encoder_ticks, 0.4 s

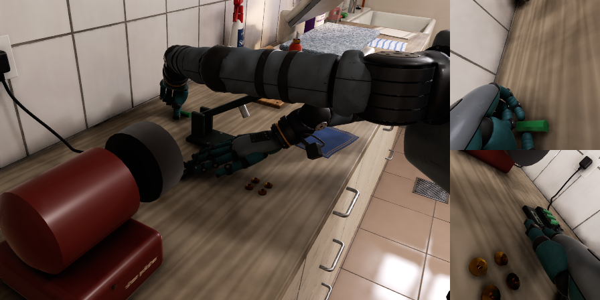R joints 64 -18 -97 76 -139 37 -152, 297 323 -25, 9 25 -96, 15 95 26, 29, tips 56 103 74, 27 142 99, 4 153 102, -18 145 97, -39 120 88. L joints 82 47 -97 41 103 -39 -24, 611 409 -4, 3 13 -99, -98 20 -1, 10, tips 17 -28 106, 18 -64 107, 6 -43 74, -10 -40 66, -21 -39 60. Torso joints 718. Camera -345 528 449, 83 -23 -50, -24 -97 5
2777,1847,943,2916,469,2471,313,29,56,103,74,27,142,99,4,153,102,-18,145,97,-39,120,88,2978,2586,944,2519,3224,1600,1772,10,17,-28,106,18,-64,107,6,-43,74,-10,-40,66,-21,-39,60,718

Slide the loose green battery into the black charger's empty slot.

2782,1841,939,2906,486,2476,305,14,56,103,74,27,144,96,5,145,111,-18,145,97,-40,123,85,2975,2584,943,2516,3224,1599,1769,4,17,-33,106,18,-58,108,6,-43,74,-10,-40,66,-21,-39,60,717
